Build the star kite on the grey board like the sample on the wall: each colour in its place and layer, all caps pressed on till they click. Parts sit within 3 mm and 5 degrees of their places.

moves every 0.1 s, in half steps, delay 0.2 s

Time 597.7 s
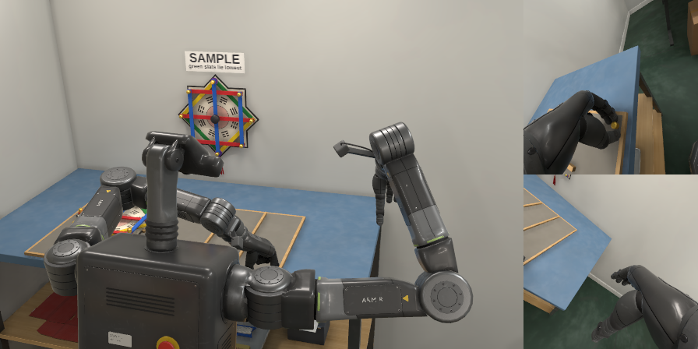C523 R565648530499600500529501596096t515488623i521606624m504606625r487607622l472604602e581662467 L495711558499600500405499469014t515470625i524441626m506440625r490460566l478461559e402657588

L499470498i500506499m500505500
L496462498t500497499i499503499m500501499
L496468498t501493497i499504498m500502498r500500498l501500498
L497480500t501492497i499502498r500500497
Lt501491498i499505499m500504499l501500497
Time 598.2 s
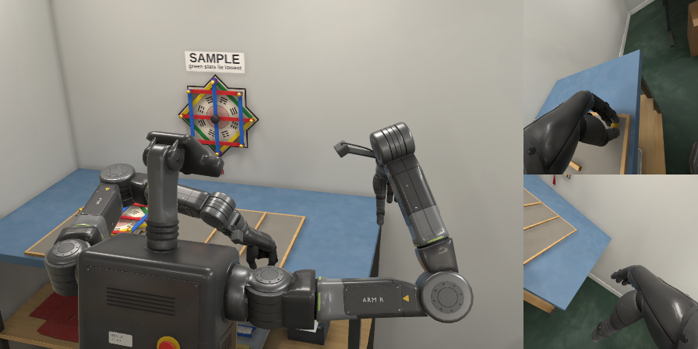C523 R565648530499600500529501596096t515488623i521606624m504606625r487607622l472604602e581662467 L496706558500600500405500469007t515466625i524445626m506443626r490460566l478461559e402655587

Lr500500497
L497496500r500500497l500500498
hold
Lr500499498l500499498
L499498498
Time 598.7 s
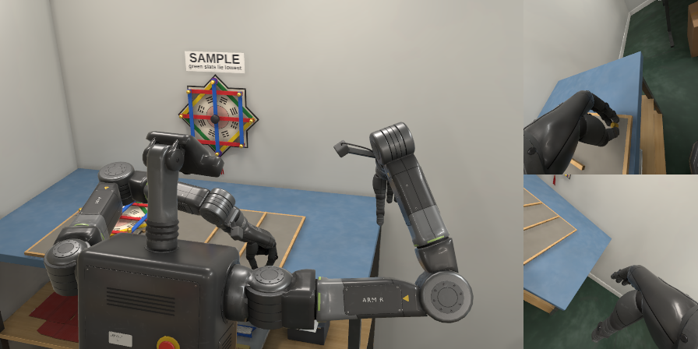C523 R565648530499600500529501596096t515488623i521606624m504606625r487607622l472604602e581662467 L495705558500600500405500469006t515465625i524445626m506443626r490460561l479461555e401654587

hold
hold
L499498498
hold
L499498498
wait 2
L497484500t502492498r499499499
L494470502e495478496
L482468513500496500500
L467476526500490500500
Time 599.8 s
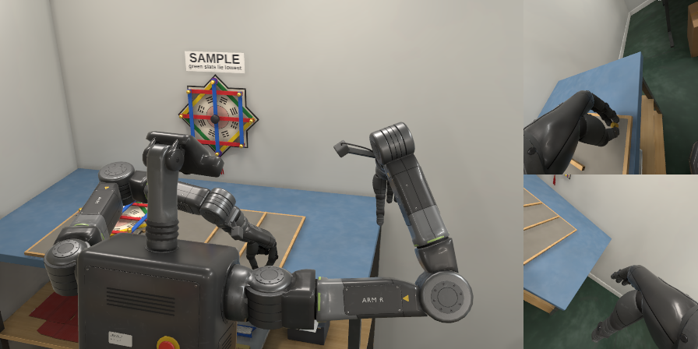C523 R565648530499600500529501596096t515488623i521606624m504606625r487607622l472604602e581662467 L496704558500600500405500469006t515465625i524445626m506443626r490459559l479460554e402653587

L449488545500484500500
L435494560500480500500
L422498570500476500500
L417498573500474500500e410502492
L416498574500472500500e409504487
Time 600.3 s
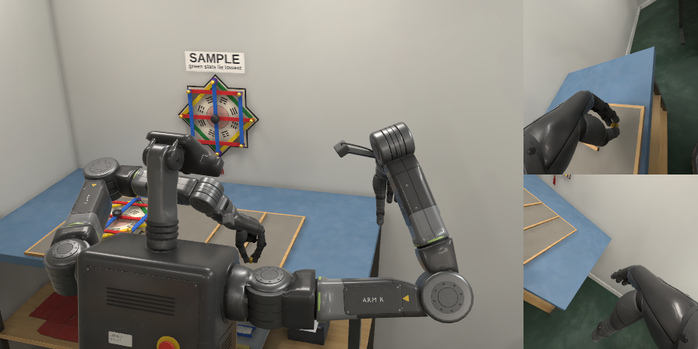C523 R565648530499600500529501596096t515488623i521606624m504606625r487607622l472604602e580662466 L485699568500600500409500458006t515465625i524445626m506443626r490458559l479460554e386652587

L416498574500474500500e415508483
L417498576500474500500e416512480
L417498576500474500500e425508476
L417498576501472502500e428504473
L416498574501472502500
